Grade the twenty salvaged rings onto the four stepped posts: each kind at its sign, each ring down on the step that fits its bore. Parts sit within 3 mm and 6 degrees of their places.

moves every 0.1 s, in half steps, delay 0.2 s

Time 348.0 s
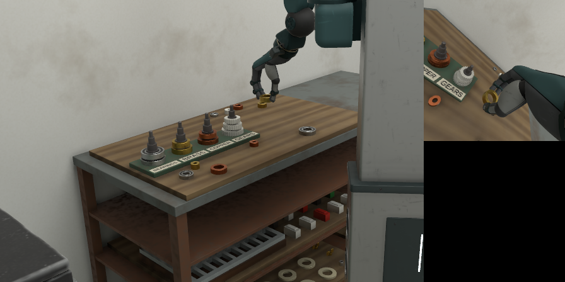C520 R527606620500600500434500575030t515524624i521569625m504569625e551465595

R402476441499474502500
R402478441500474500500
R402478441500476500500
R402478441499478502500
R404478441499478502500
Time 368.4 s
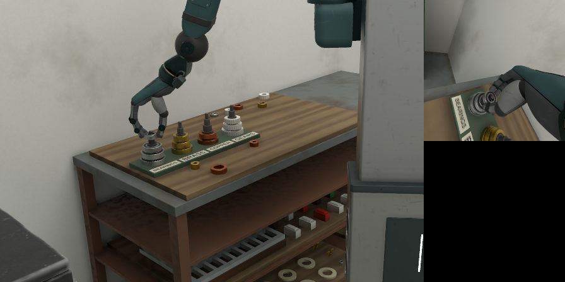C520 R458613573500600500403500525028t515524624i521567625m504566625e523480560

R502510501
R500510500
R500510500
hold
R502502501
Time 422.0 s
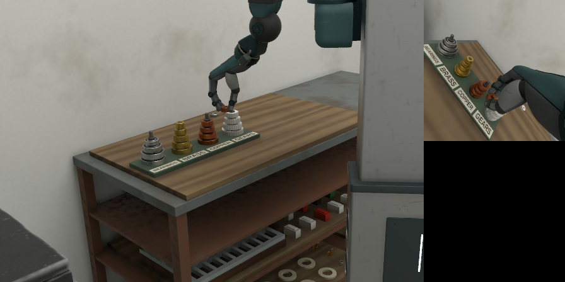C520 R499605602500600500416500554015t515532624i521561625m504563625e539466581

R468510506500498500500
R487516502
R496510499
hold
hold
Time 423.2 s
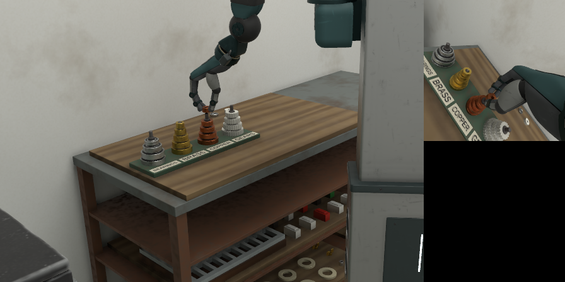C520 R492607603500600500414500552015t515532624i521561625m504563625e536469580

R500510500
R500510500
R500512500
R500510500
R500508500
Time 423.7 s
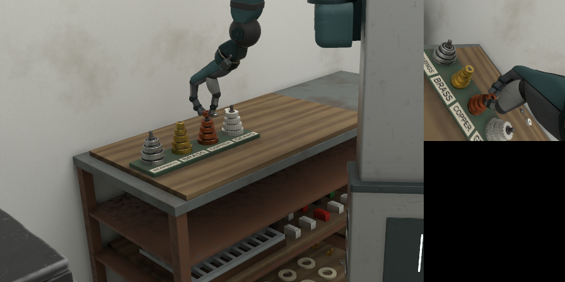C520 R491610603500600500414500552015t515532624i521561625m505563626e535472581

R500506500
hold
hold
Rt500509498i500495499m500496499
Rt500503499i500498499m500499499
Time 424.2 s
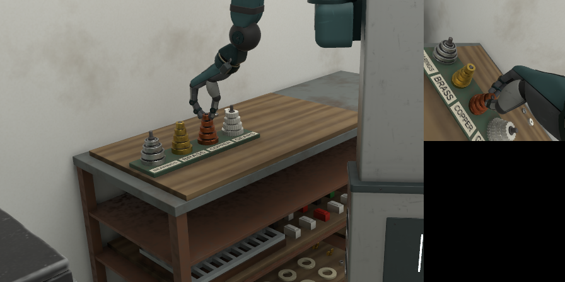C520 R491612603500600500414500552015t515532624i521561625m505563626e535473581

Rt500499500i500501500m500501500
Rt500497500i500503500m500503500
Rt500497500i500503500m500503500
Rm500503500
Ri500502500
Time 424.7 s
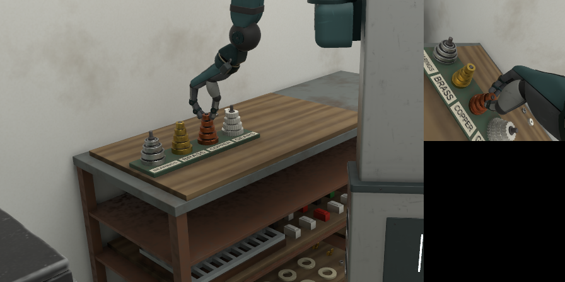C520 R491612603500600500414500552021t515529624i521564625m504566625e535473581

hold
R502498501t501495500i500506500m500504500
R501488503
R502478507500502500500t500494500i500506500m500504500
R507470522500506500500
R511468542500510500500t500498500
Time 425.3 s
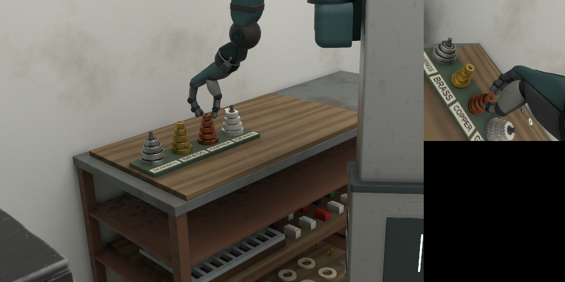C520 R492610604500600500415500552032t515523624i521571625m504571626e536471581

R515482567500514500500
R521500588500518500500
R523516599500520500500
R524526601500518500500
R524530601500518500500
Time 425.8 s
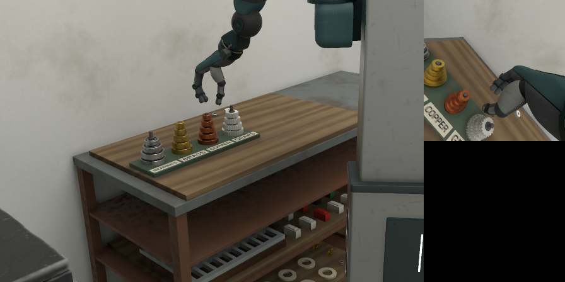C520 R495607622500600500423500564035t515522624i521572625m504572626e542471589

R526530602502518501500
R526532602502516501500
R527532600502516501500
R525532600500516500500
R525530600500514500500
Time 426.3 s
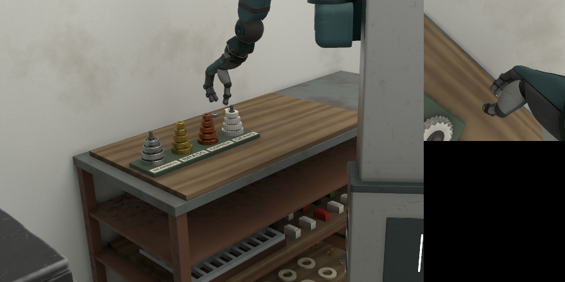C520 R501616649500600500434500575036t515522624i521572625m504572626e548483602

R524528591502512501500
R520524577502510501500
R515516554502508501500
R510510533
R506504515
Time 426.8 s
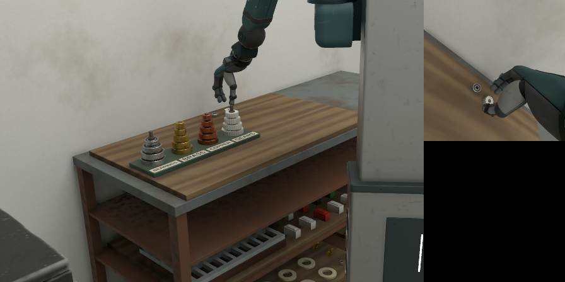C520 R506623671500600499443501582036t515522624i521572625m504572626e553496610

hold
hold
hold
R500514500
R500526500
R500530500
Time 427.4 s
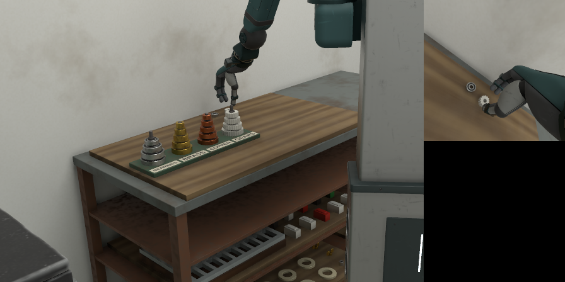C520 R507624673500600500443500582036t515522624i521572625m504572626e554499610

R500526500
R503520499
R502510501
R500504500
hold
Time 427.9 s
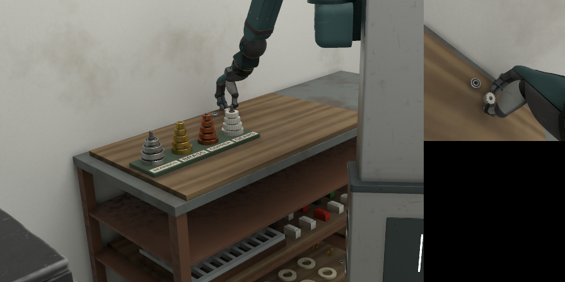C520 R507630673500600500443500582036t515522624i521572625m504572626e554504611

Rt500505500i500495500m500494499
Ri500490500
Rm500495500
Rt500504500i500496500m500496500
Ri500498500m500496500
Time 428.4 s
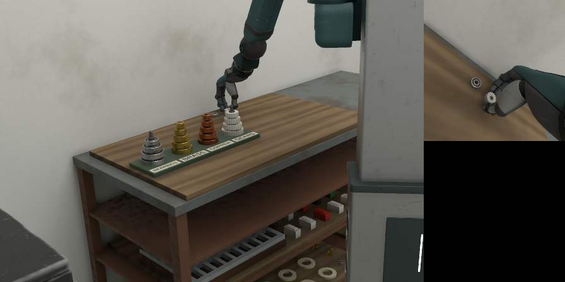C520 R507631673500600500443500582026t515526624i521566625m504567625e554504611

Rt500501500m499500500
Rt500505499i500496499m500500499
Rt501507498i499495498m500500499
R500498500t501505499i500496499
R501490498t501505499i500496499m500498500
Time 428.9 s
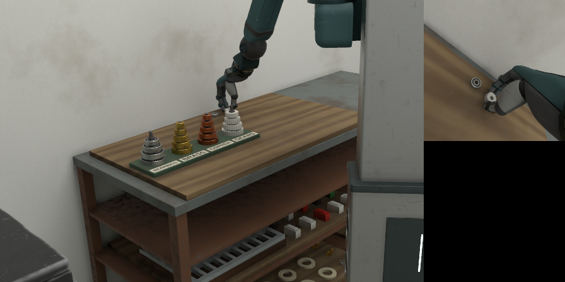C520 R507631673500600500443500582022t515527624i521563625m504565625e554504611

R500478494t501506499i500495499
R501460479500498500500t501507499i499493499m500497500
R501446460500496500500t501508498
R501442437500494500500t501509498i499493498
R501446418498492499500t501510497i500493497
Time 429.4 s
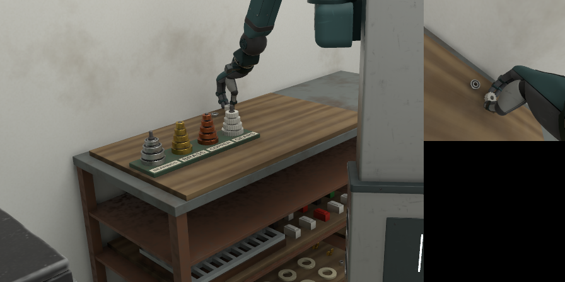C520 R507624669500600500442500582020t515528624i521563625m504564625e553495609

R500452407498490499500t501511497i500492497m500497499
R500458403500488500500t501512497
R500462401500488500500t501512497i499491498m500496499
R500462401498486499500
R500464401498486499500
